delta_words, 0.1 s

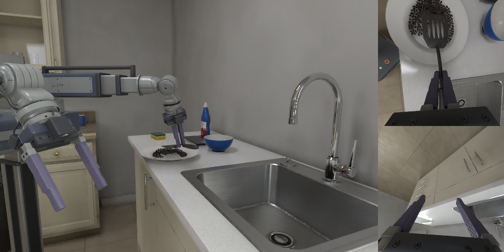R -191 180 395, 53 82 -23, 40 0 92, 80. L -32 210 913, 18 95 27, 87 -28 40, 9. Camera 308, 0 15 99, 100 0 0

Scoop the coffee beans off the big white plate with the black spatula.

R right 0 tipaway 0 L right 0 close 9
